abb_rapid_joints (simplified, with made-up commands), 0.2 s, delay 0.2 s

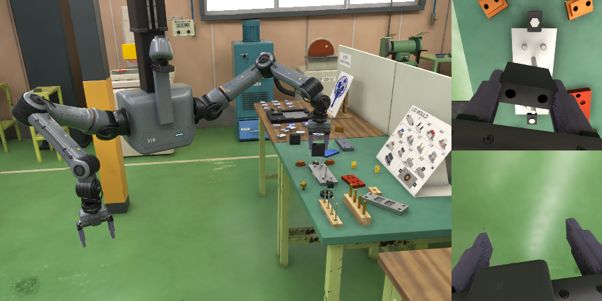R joints -36 127 8 124 -46 7 142, 362 -394 782, 0 0 -100, 0 -100 0, 94. L joints -20 127 -1 87 -67 36 65, 419 602 949, 0 0 -100, 58 81 0, 58. Torso joints 268. Base. Camera 1660 -510 1574, -83 43 -36, 47 88 -4
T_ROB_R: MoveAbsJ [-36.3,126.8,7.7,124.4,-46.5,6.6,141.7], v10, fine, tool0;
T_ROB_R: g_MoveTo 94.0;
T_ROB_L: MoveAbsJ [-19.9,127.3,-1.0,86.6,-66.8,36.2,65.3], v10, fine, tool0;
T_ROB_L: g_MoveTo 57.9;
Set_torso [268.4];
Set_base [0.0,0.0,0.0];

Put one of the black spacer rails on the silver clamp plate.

T_ROB_R: MoveAbsJ [-36.3,126.7,7.7,124.5,-46.4,6.6,141.7], v10, fine, tool0;
T_ROB_L: MoveAbsJ [-39.1,135.9,11.3,72.4,-63.7,43.3,77.2], v400, fine, tool0;
T_ROB_L: g_MoveTo 47.9;
Set_base [-0.1,0.0,0.0];
